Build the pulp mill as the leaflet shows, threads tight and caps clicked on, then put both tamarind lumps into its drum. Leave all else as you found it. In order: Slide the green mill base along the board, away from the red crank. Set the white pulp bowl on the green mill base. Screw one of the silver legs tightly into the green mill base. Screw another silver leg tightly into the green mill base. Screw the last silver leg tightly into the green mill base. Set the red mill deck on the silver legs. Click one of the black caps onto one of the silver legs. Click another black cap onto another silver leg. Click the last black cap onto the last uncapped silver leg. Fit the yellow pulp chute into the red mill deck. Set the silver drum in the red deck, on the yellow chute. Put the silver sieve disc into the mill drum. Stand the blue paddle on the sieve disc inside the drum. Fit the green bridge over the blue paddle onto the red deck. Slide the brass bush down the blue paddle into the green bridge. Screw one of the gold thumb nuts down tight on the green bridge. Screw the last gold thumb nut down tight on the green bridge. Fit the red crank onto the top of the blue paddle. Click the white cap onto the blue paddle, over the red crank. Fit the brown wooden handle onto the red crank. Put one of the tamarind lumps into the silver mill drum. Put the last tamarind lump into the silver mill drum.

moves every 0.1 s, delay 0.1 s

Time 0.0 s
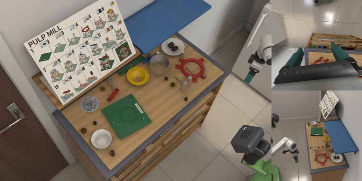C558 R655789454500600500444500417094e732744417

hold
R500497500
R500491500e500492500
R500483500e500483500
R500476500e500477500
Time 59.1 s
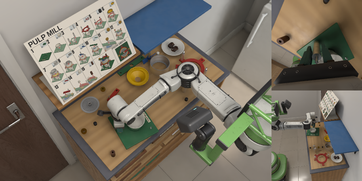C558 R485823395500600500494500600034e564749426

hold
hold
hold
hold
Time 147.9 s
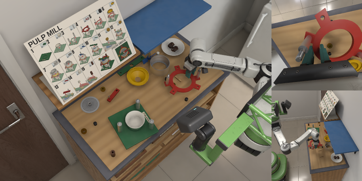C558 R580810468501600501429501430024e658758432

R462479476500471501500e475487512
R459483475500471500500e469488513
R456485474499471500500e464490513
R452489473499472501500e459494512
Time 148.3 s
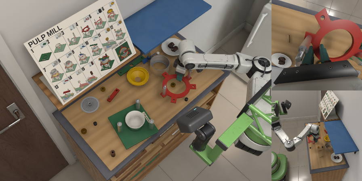C558 R563802458500600501464501407024e648752437

R451492472499472501500e458496510
R449496470499471500500e452496509
R448499469499471500500e450498506
R447500468500471501500e448500503
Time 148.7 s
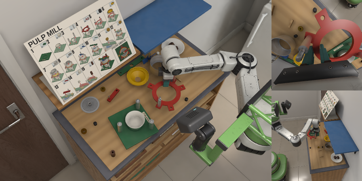C558 R542800446500600500506500400024e630750441

R448500468500472501500e447499500
R448505467499472500500e445502497
R448503467499471500500e446501494
R449503466499471500500e445500490
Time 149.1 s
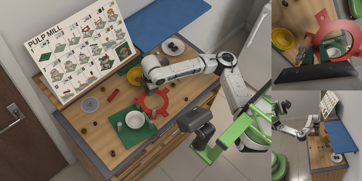C558 R520801433500600500546500411024e608750442

R450504466500472500500e446498487
R452505467500473500500e451498485
R458505470500476500500e457500484
R468503477499481500500
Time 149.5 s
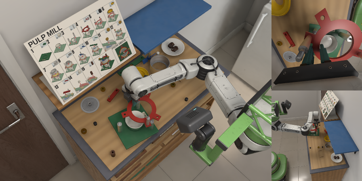C558 R501803421500600500575500434024e586750437

R479502485499487500500
R490502493
R497499497500498500500
hold
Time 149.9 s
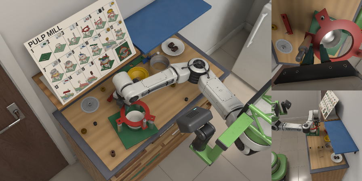C558 R491805414500600500587500450024e575751433

hold
R501499500
hold
hold
R501498500499500499500
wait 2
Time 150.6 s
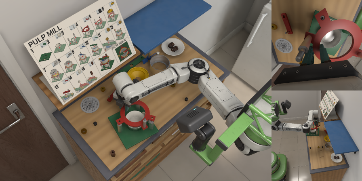C558 R491805414499600500587501451024e575751433

R500500500500501499500
R500502500
R501504500500501499500
R501505500
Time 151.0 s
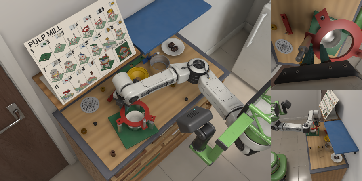C558 R491805414500600500587500450024e575751432

R501505500499501499500
R501504500
R501504500500501500500
R501504500
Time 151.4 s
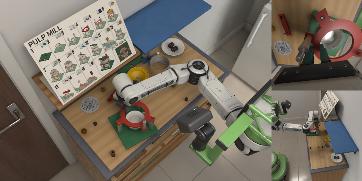C558 R491808414501600499586499449024e575753432

R500504499
R500504499
R500505499
R501505500
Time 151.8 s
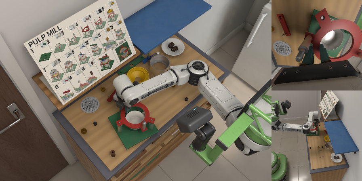C558 R491810414500600500586500448024e575754432

R501504500
R501503500
hold
hold
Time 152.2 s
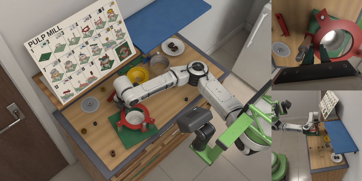C558 R491813414500600500586500448024e576756432

R500501500
R500501500500500500512
hold
hold
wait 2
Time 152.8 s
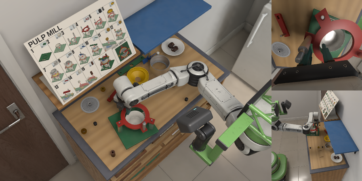C558 R491813414500600500586500448036e576756432

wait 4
R500497500
R500494499
R498491499501499500500
R496491498501498499500e495491498
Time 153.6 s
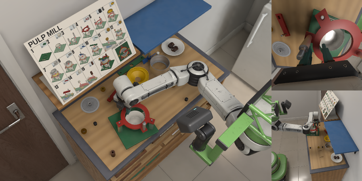C558 R491812414500600500586500448036e576755432

R493490496502496499500e491490496
R489491494502495498500e484490492
R481492490504492498500e477489487
R474496487506489497500
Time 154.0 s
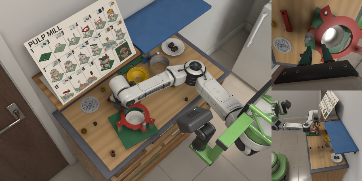C558 R487808412502600503589500454036e571752430

R465507484509484497500
R457519484510481497500
R454530487510481498500
R454536492509484499500
